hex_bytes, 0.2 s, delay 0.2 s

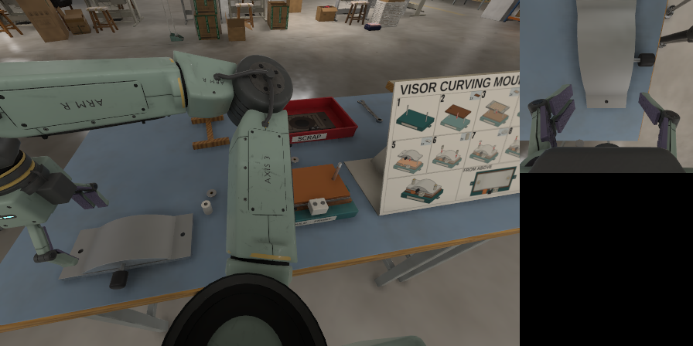R -327 344 168, 0 100 0, 17 0 -99, 103. Base. Head -10 48. Camera 1285, 0 74 67, 100 0 0

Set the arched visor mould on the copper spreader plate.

9197F9884800800800246800800800800800
